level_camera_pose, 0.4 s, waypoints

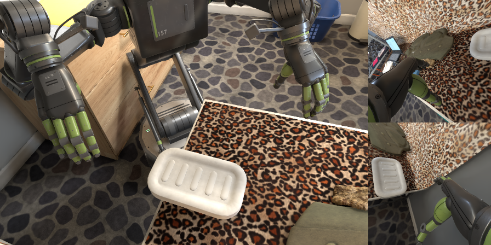R -237 385 322, 0 100 0, 42 0 -91, 96, tips 15 -36 106, 21 130 107, 4 131 108, -13 131 104, -30 123 86. L 234 457 441, 0 100 0, -42 0 91, 96, tips 15 12 123, 21 -106 124, 4 -106 125, -13 -107 122, -28 -104 102. Camera 676, -7 77 64, 100 9 0
R441596330500600500542500409096t500500500i500500500m500500500r500500500l500500500 L558614360500600500458500591096t500500500i500500500m500500500r500500500l500500500

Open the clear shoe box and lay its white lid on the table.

R443601332510600499538496408096m500499500r500499500l499501498 L555615360500600494463506593072t500484501i500517501m500516500r500517500l500512506
